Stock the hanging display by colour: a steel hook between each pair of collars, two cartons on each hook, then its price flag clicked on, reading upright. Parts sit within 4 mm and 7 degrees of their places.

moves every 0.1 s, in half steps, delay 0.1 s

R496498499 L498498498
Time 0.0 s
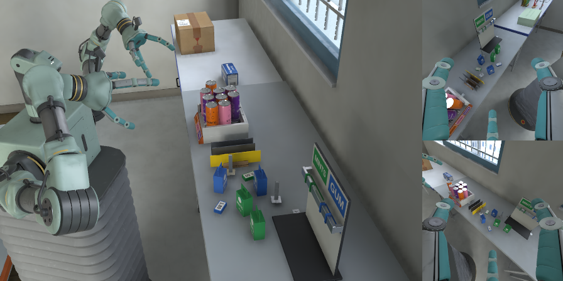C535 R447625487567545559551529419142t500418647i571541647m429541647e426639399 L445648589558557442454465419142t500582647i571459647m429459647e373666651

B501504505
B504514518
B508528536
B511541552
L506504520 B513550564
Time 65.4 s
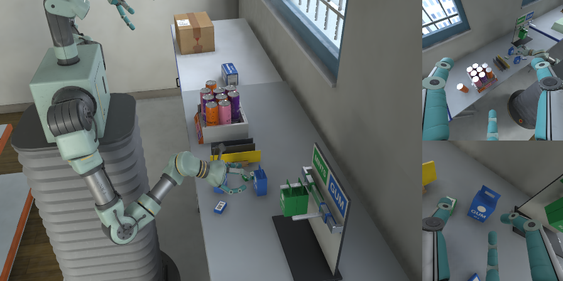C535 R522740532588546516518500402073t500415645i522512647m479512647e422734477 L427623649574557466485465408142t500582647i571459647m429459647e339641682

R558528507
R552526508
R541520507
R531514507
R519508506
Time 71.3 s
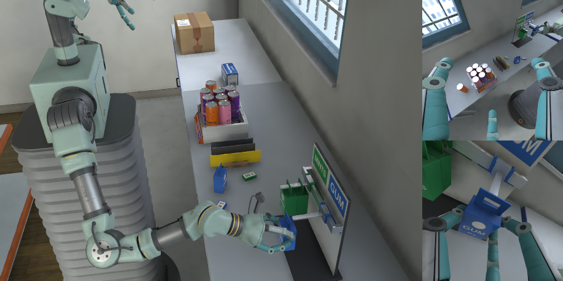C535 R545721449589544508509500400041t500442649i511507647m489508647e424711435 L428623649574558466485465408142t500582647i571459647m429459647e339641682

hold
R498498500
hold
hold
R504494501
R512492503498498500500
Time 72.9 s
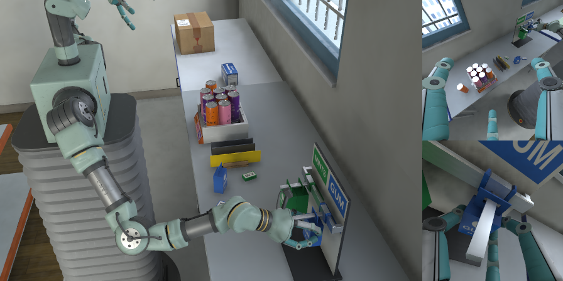C535 R564721451589544509510499401041t500442649i510507647m489508647e442708443 L428623649574558466485465408142t500582647i571459647m429459647e338641682

hold
hold
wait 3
R497496497
hold
hold
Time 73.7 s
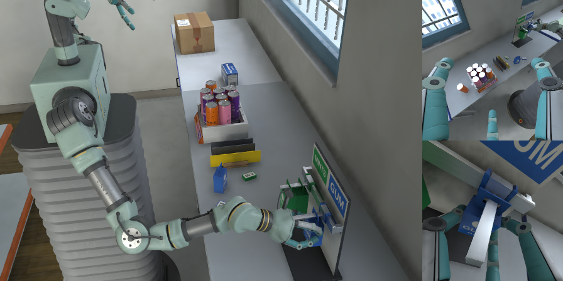C535 R564721451589544509510499400041t500442649i510507647m489508647e442708444 L428623649574558466485465408142t500582647i571459647m429459647e338641682

R496496499
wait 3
Rt500491499i503501500m497501500
hold
Rt500491499
Rt500493499i502502500m498502500
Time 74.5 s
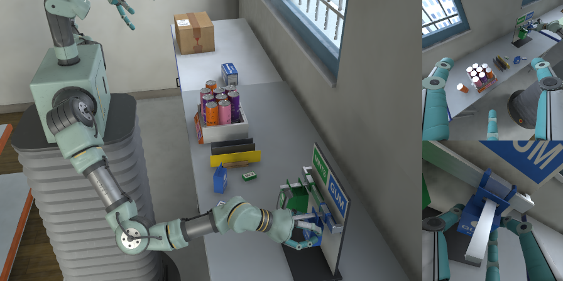C535 R564721451589544509510499400048t500434648i512508647m487508647e442708443 L428623649574558466485465408142t500582647i571459647m429459647e338641682

Rt500496500i503501500m497502500
hold
Rt500498500i503501499m497501499
Rt500498500i503501500m497501500
Rt500498500i503501500m497501500
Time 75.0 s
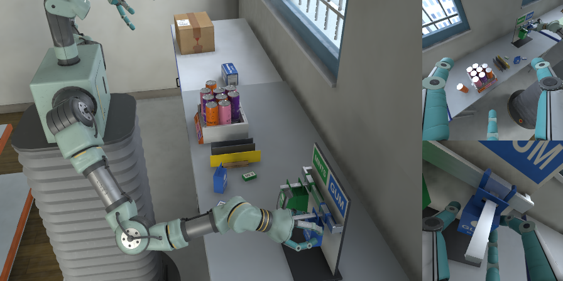C535 R564721451589544509510499400057t500429648i516509646m483510646e442708443 L428623649574558466485465408142t500582647i571459647m429459647e338641682

Rt500498500i503502500m497502500
Rt500498500i503502500m497502500
Rt500497500i503502500
hold
R496498499t500497499i502501500m499500500
R485498495t500496499
R470498489
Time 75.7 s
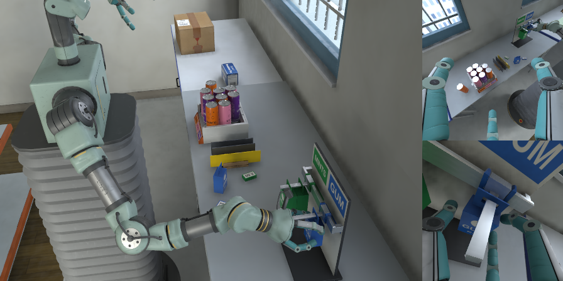C535 R564721451589544509510499400068t500423647i521512647m479512647e442708443 L428623649574558466485465408142t500582647i571459647m429459647e338641682

R452498487
R435498487t500498499
R413498486t500497499
R394498488500498500500t500498500e405502450
R386492507499488506500t500499500
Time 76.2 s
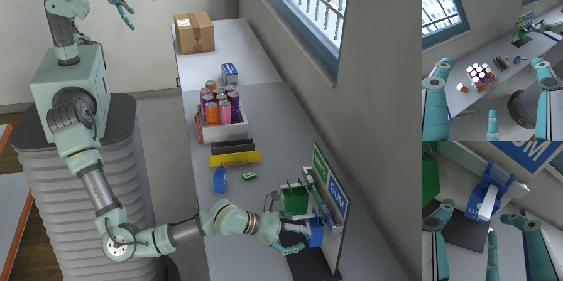C535 R550721449589544509510499400071t500418646i521512647m479512647e427710436 L428623649574558466485465408142t500582647i571459647m429459647e338641682

R391486537498476516500t500498500
R411480574496458526500t500497499
R433480604494444534500
R446484619488434534500
R450486622485428531500e563430477
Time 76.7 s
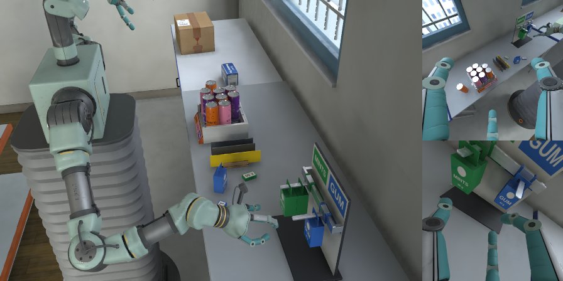C535 R530719462577557529535500407074t500415645i521512647m479512647e421695421 L427623649574557466485465408142t500582647i571459647m429459647e339641682

R451490618478426526500e570456499
R451488616475424521500e578474518
R454490613470424514500
R454492611469424509500
R457496607465426502500
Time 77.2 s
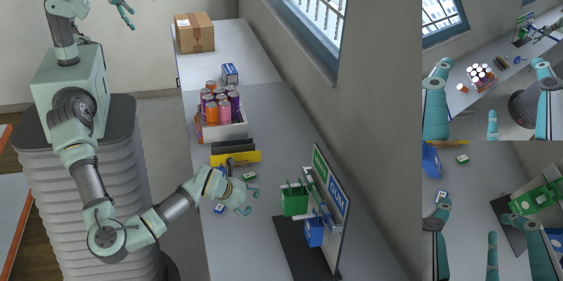C535 R518718489542576550580495440074t500415645i521512647m479512647e437689425 L428623649574558466485465408142t500582647i571459647m429459647e339641682

R458498605464428498500
R461498602460430495500
R459500599459430493500e588496573
R460500597458432488500e586496581
R460502597458434484500
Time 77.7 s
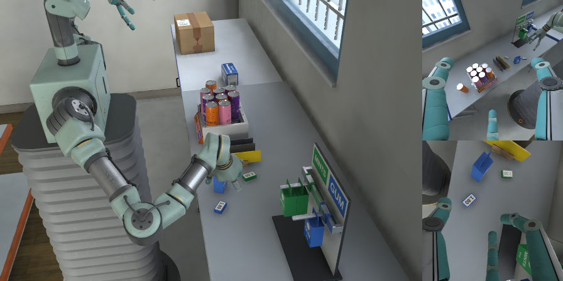C535 R509718512518590541598483495074t500415645i521512647m479512647e457688439 L428623649574558466485465408142t500582647i571459647m429459647e339641682

R460504594457436482500
R461506592455438480500
R459506589453438479500
R459506591454440477500e570478616
R459508589452440475500e564474627
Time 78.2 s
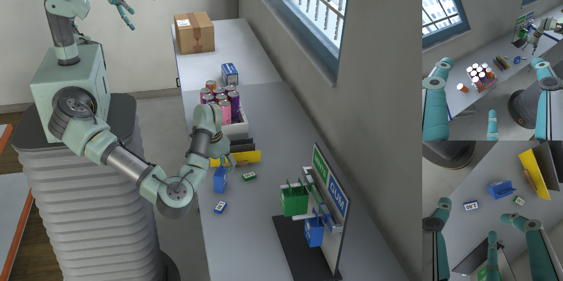C535 R500720533518597516584477550074t500415645i521512647m479512647e474683461 L428623649574558466485465408142t500582647i571459647m429459647e338641682

R459510589453442473500e555474629
R460512585451442471500e547464638
R461516583451444471500e540454642
R464520576455450473500e529454636
R474526562460458477500e518458621
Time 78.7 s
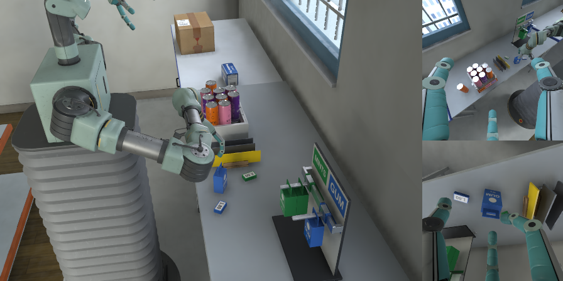C535 R492723552537592491548489587074t500415645i521512647m479512647e485674492 L428623649574558466485465408142t500582647i571459647m429459647e338641682

R492538535473472484500e504488575
R508544512486484491500e493520529
R511532496e492528500
R506516493500498500500
hold
